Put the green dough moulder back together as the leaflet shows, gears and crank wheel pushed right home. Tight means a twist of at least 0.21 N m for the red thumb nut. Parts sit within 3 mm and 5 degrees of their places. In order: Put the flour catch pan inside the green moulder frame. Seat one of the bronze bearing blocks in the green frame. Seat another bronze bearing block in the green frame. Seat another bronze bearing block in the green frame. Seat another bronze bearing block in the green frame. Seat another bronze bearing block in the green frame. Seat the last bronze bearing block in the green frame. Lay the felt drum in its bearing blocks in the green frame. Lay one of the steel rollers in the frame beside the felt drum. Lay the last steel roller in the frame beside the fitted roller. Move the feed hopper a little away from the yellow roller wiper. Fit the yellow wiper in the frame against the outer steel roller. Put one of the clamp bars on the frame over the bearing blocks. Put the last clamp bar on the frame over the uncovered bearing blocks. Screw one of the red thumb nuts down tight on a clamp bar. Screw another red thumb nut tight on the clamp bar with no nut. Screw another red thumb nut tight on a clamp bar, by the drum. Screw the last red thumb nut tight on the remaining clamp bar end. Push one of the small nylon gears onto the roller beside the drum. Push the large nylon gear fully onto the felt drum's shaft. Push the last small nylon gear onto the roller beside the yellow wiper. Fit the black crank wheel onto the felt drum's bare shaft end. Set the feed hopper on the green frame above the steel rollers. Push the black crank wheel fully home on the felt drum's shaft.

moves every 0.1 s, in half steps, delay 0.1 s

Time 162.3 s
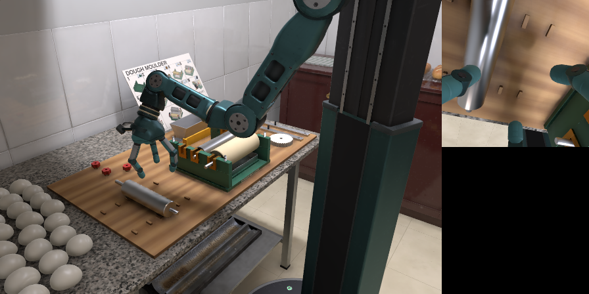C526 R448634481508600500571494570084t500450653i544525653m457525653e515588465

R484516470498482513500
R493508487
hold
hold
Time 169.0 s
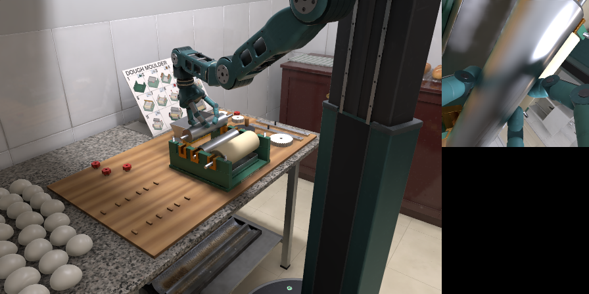C526 R488623538553574459558433454043t500452653i518511648m482511648e509567502

R500504500
R500504500
R500506500
R500506500
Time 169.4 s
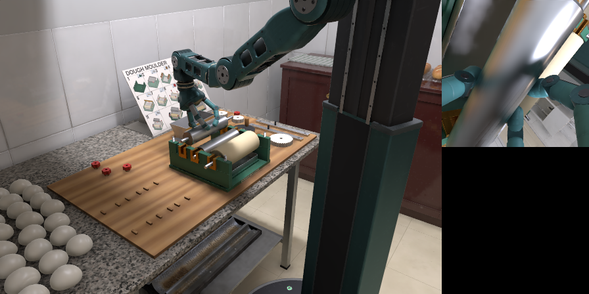C526 R488625538553574459558433454043t500452653i518511648m482511648e509567502

R500504500
R500504500
R500506500
R500506500
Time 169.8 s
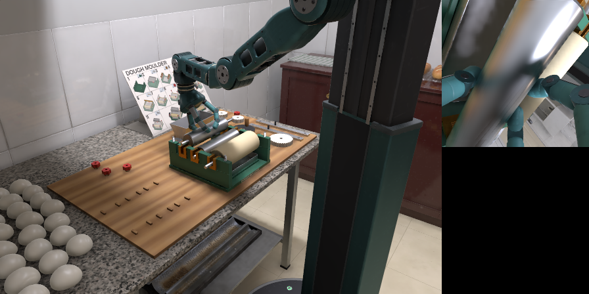C526 R488627538553574459558433454043t500452653i518511648m482511648e509567502

R500506500
R498506500
R498506500502500502500
R500506500
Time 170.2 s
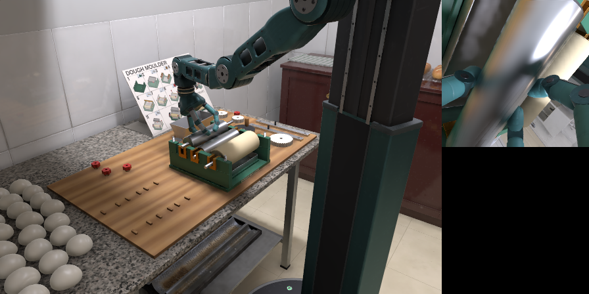C526 R488630538553574459558433453043t500452653i518511648m482511648e508567502

R500506500
R500506500
R500506500
R500506500
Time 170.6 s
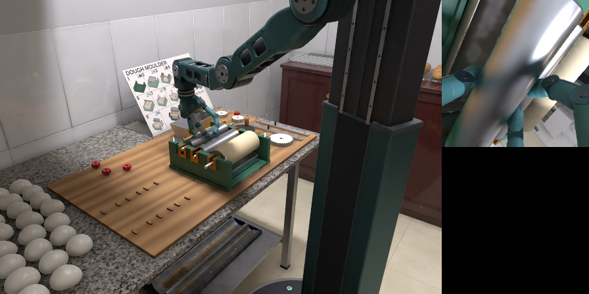C526 R488632538553574459558433453043t500452653i518510648m482510647e508567502

R498504500
R498504500
R498504500
R500502500
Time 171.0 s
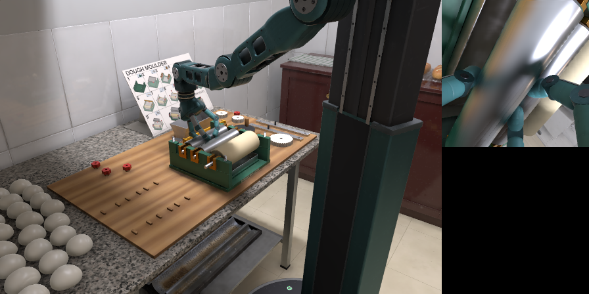C526 R488634538553574459558433453043t500452653i518510648m482510647e508565502

hold
R500498500
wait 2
R500496500
hold
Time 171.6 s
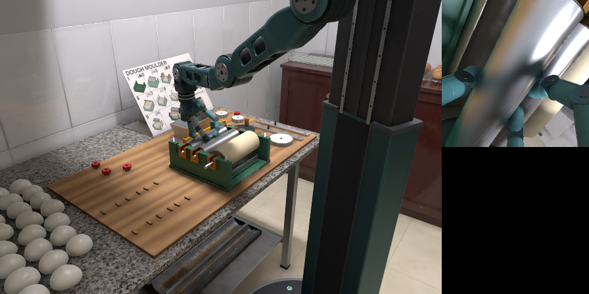C526 R488634538553575459558433453043t500452653i518510648m482510647e508566502

hold
hold
R500500500t500525494i488493494m511493494
Rt500504499i498499499m502499499
Rt500499500i501500500m499500500
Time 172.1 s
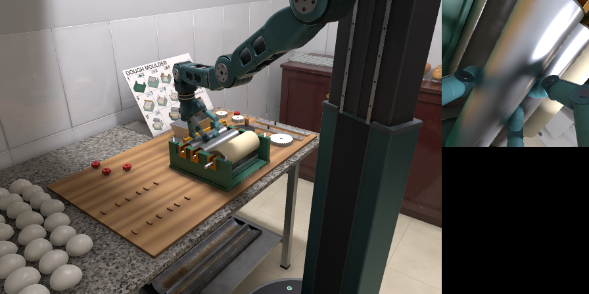C526 R488634538553574459558433453044t500451653i518511648m482510647e508565502

Rt500499500i501501500m499501500
Ri502501500m498501500
Rt500499500i502501500m498501500
Rt500494500i512507502m488507502
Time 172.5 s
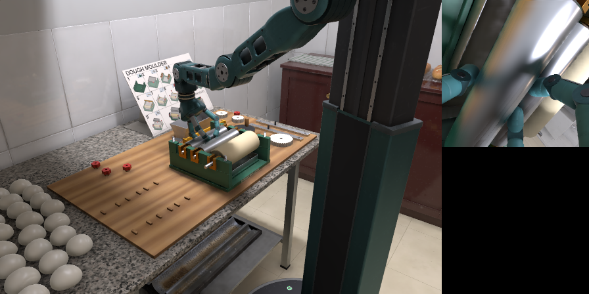C526 R488634538553575460558433453049t500448653i520512648m480512648e508566502

Rt500488499i527516503m473515504
Rt500489499i528516503m470517503
Rt500496499i522513501m471517501
Rt500502500i507504501m477513500
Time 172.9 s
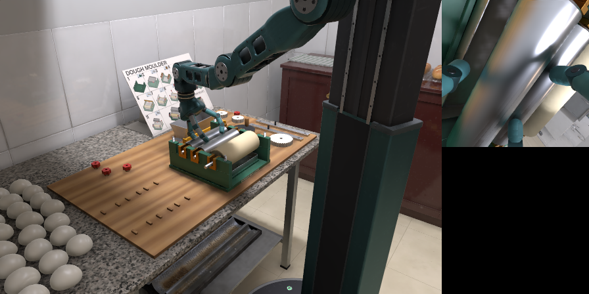C526 R488634538553575460558434453094t500437652i546527652m457525651e508565503

Rt500504500i500500501m484509499
R502500498t500504500m494504500
R494492503t500504500i497498500m508495501
R486484511t500504500m512493502
